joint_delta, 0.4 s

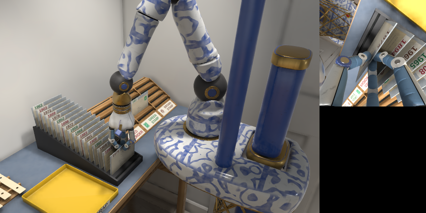R joints -27 18 13 139 -13 22 51, 300 187 114, 3 0 -100, 100 0 3, 4, tips 0 -12 147, 7 5 147, -9 5 147. Torso joints 580. Base. Camera -192 815 704, 42 -77 -47, -87 -49 3

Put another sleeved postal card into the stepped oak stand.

R562387535507575602404496t500511495i491494493m512493493 B500500500
